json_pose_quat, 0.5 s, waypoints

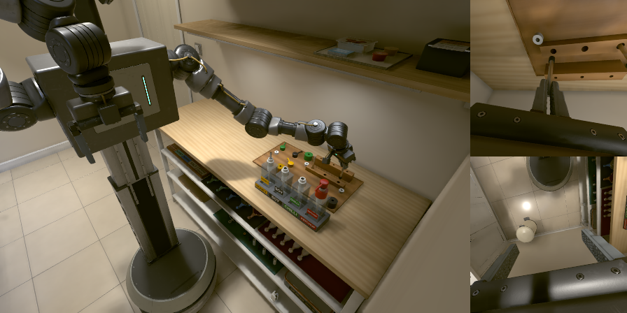R 373 -103 510, 0 0 -100, 0 100 0, 110. L 580 692 132, 14 43 -89, -94 33 1, 7. Base. Camera 887 -193 819, -60 51 -61, 66 75 -2
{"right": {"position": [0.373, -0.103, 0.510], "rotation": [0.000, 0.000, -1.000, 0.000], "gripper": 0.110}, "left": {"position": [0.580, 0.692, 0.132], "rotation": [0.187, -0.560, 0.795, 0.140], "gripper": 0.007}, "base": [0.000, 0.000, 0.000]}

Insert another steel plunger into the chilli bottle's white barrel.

{"left": {"position": [0.646, 0.561, 0.220], "rotation": [0.260, -0.397, 0.864, 0.165], "gripper": 0.000}}
